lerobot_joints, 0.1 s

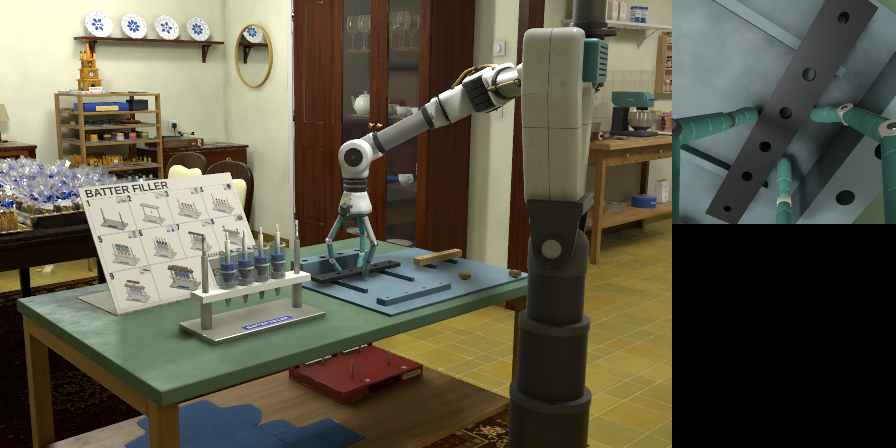R joints 83 55 -112 71 -85 62 -140, 561 -389 28, 0 0 -100, 91 -41 0, 61, tips 0 -37 200, 32 19 200, -32 19 200. Torso joints 460. Base. Camera -200 1322 507, 42 -89 -19, -90 -43 0
{"j1.pos": 83.2, "j2.pos": 55.0, "j3.pos": -112.4, "j4.pos": 70.9, "j5.pos": -84.8, "j6.pos": 62.0, "j7.pos": -140.4, "grip.pos": 35, "thumb_x.pos": 0.0, "thumb_y.pos": -37.0, "thumb_z.pos": 199.5, "index_x.pos": 31.8, "index_y.pos": 18.8, "index_z.pos": 200.0, "middle_x.pos": -31.8, "middle_y.pos": 18.6, "middle_z.pos": 199.9, "t1.pos": 460.0, "forward.pos": 0.0, "left.pos": 0.0, "turn_left.pos": 0.0}

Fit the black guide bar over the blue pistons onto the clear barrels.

{"j1.pos": 83.2, "j2.pos": 55.0, "j3.pos": -112.4, "j4.pos": 70.9, "j5.pos": -84.8, "j6.pos": 62.0, "j7.pos": -140.4, "grip.pos": 30, "thumb_x.pos": 0.0, "thumb_y.pos": -32.0, "thumb_z.pos": 199.5, "index_x.pos": 26.9, "index_y.pos": 15.8, "index_z.pos": 200.0, "middle_x.pos": -26.8, "middle_y.pos": 15.6, "middle_z.pos": 199.9, "t1.pos": 460.0, "forward.pos": -0.1, "left.pos": 0.1, "turn_left.pos": 0.0}
